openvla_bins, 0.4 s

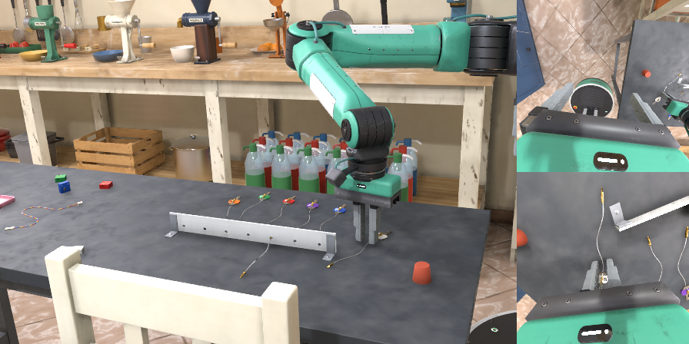R 202 117 1108, 6 94 34, -82 -15 56, 16. L 420 -29 810, 6 94 33, -85 -12 50, 110. Camera 506, -6 -94 -33

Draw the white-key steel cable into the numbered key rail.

128 133 129 128 128 128 36 128 128 128 128 128 128 255
